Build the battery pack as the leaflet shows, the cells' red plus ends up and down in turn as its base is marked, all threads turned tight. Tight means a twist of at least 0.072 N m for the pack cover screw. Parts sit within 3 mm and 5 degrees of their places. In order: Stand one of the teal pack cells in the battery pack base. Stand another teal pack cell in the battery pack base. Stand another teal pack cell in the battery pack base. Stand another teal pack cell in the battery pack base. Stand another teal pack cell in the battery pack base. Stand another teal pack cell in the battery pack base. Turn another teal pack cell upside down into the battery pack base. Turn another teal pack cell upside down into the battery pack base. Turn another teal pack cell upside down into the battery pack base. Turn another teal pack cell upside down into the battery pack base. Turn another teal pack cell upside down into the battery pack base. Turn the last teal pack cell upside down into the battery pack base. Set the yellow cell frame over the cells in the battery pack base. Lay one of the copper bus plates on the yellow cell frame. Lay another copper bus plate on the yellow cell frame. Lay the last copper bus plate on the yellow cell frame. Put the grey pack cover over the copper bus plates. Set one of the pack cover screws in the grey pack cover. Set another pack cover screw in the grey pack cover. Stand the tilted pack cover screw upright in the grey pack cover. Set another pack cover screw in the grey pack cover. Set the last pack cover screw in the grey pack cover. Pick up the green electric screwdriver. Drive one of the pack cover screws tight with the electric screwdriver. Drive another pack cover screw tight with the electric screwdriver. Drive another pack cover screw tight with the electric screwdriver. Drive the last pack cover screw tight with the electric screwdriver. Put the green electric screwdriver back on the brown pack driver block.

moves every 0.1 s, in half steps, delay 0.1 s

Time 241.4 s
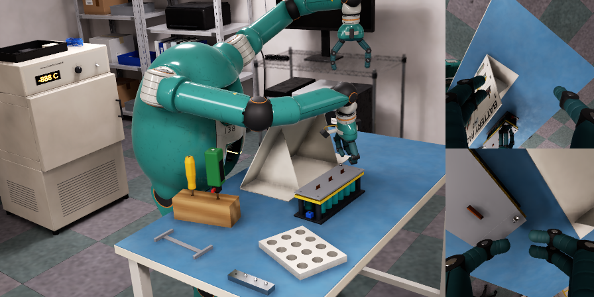C521 R589674667508597521483481597024t500479629i512520631m488519630e518616622 L607620752499600500599501487100t500559645i512442647m488442647e564573812

R537504467489526509500
R537504467489526509500
R534506468491526508500
R523514478492518506500
R512522487495510503500
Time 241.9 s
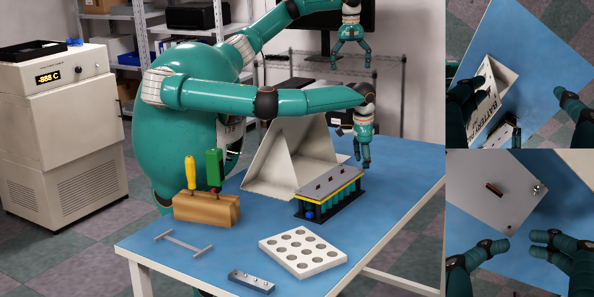C521 R598676659504599512505487599024t500479629i512520631m488520630e523614633 L607620753499600500599501487100t500559645i512442647m488442647e564573812

R504524493
R499522496498502499500
R498514499
hold
hold
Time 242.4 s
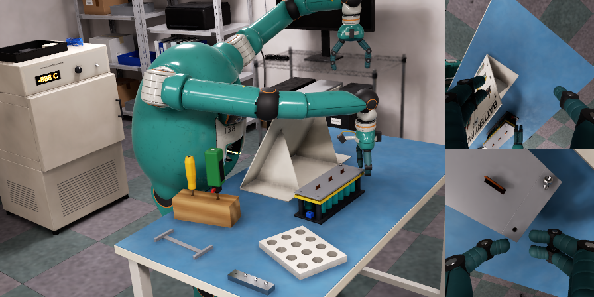C521 R599681658503599510508490599024t500479629i512520631m488520630e524616637 L607620752499600500599501487100t500559645i512442647m488442647e564573812

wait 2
R498500501
R497500503
hold
R498500501
R497500503
